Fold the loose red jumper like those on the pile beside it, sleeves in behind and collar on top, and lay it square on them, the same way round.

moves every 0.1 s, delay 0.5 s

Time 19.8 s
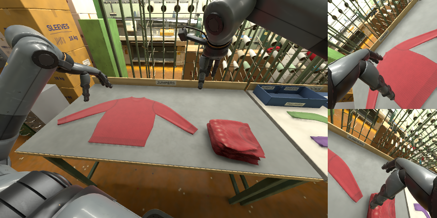C541 R537550351501600499540500592096t517487622i529606624m506607625r482607621e591523270 L428564354500600500459500409096t517513622i529394623m506393625r482393621e380576277 E523541

hold
E509504
E533513
E566527
E598540
E621550
E631554
E626551
E606543
E573529
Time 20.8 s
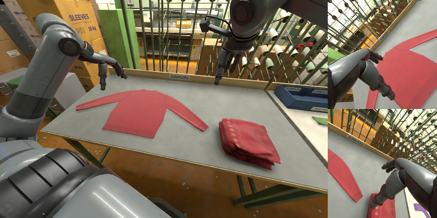C546 R563548339500600499560500580096t517487622i529606624m506607625r482607621e598521248 L458562367500600500440500420096t517513622i529394623m506393625r482393621e394574303 E536546

hold
hold
hold
hold
hold
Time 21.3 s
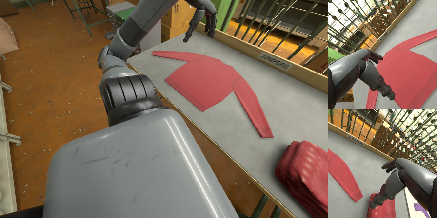C561 R614543283500600499595500530096t517487622i529606624m506607625r482607621e589516189 L545557367500600500404500471096t517513622i529394623m506393625r482393621e456570352 E572561

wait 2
B500500501
B500500506
B500500513
B500500521
L499500501 B500500527
R499500501 B500500533
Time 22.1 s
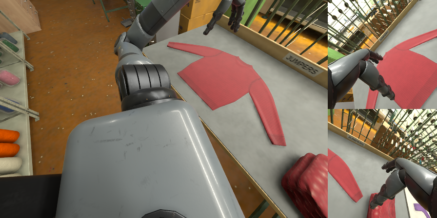C562 R617543276500600499597500525096t517487622i529606624m506607625r482607621e586516184 L553557364500600500403500476096t517513622i529394623m506393625r482393621e463569355 E575562

L499500500 B500500539
L499500500 B500500545
B500500550
R499499501 B500500555
B500500559
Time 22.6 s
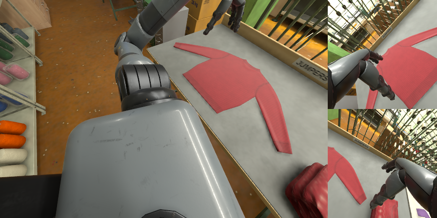C562 R617543277500600499597500525096t517487622i529606624m506607625r482607621e586516184 L553557364500600501403500476096t517513622i529394623m506393625r482393621e463569355 E575562

L499500500 B500500564
B500500568
B500500573
R499500501 B500500576
B500500579
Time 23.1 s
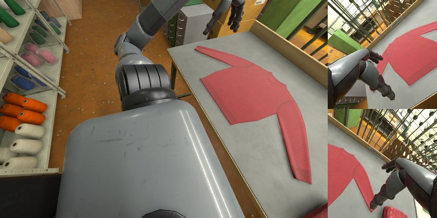C562 R617543277500600499597500525096t517487622i529606624m506607625r482607621e586516184 L552557364500600500403500476096t517513622i529394623m506393625r482393621e463569355 E575562

B500500581
L499499500 B500500583
B500500584
B500500585
B500500585
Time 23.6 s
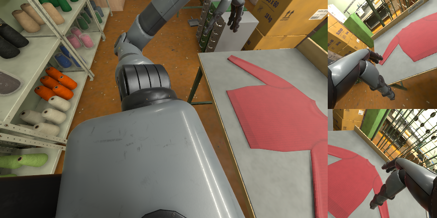C562 R617543277500600499597500525096t517487622i529606624m506607625r482607621e586516184 L552557364500600500403500476096t517513622i529394623m506393625r482393621e462570355 E575562

B500500584
B500500583
B500500582
B500500580
B500500577
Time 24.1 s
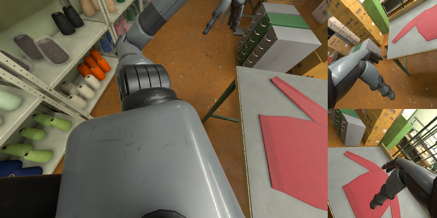C562 R617543277500600499597500525096t517487622i529606624m506607625r482607621e586516184 L552557365500600500403500476096t517513622i529394623m506393625r482393621e463570355 E575562

B500500574
B500500571
B500500567
R500500499 B500500562
B500500557
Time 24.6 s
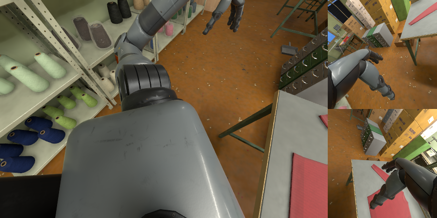C562 R617543277500600499597500525096t517487622i529606624m506607625r482607621e586516184 L552557365500600500403500476096t517513622i529394623m506393625r482393621e463570355 E575562

L501500499 B500500552
B500500547
B500500541
R501500499 B500500535
B500500528
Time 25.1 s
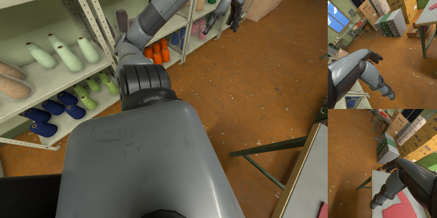C562 R617543277500600499597500525096t517487622i529606624m506607625r482607621e586516184 L552557365500600500403500476096t517513622i529394623m506393625r482393621e463570354 E575562

B500500522
R500500498 L501500499 B500500516
L502500499 B500500509
L501499499 B501500503
B508500500
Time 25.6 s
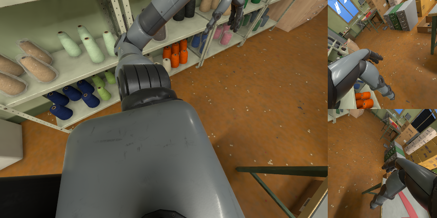C562 R617543277500600499597500525096t517487622i529606624m506607625r482607621e587516184 L552557364500600500403500476096t517513622i529394623m506393625r482393621e463570354 E575562

B520500500
B533500499
B543500499
R505502501 B552500499
B558500500
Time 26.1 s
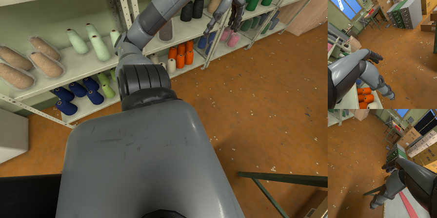C562 R617543276500600499597500525096t517487622i529606624m506607625r482607621e587516184 L553557364500600501403501476096t517513622i529394623m506393625r482393621e464569355 E575562

B562500500
B563500500
B562500500
B557500501
B551500501
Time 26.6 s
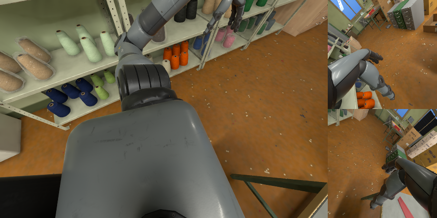C562 R617543276500600499597500525096t517487622i529606624m506607625r482607621e587516184 L553557364500600501403500476096t517513622i529394623m506393625r482393621e463569355 E575562

B542500500
B531500500
B519500500
hold
B501500496
